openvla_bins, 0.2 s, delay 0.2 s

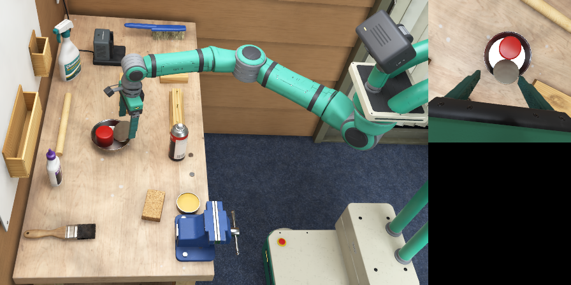R -319 -67 1734, -22 64 74, -41 -75 53, 101. Camera 2319, 13 -62 -77

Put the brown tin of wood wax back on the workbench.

153 151 112 124 120 128 201
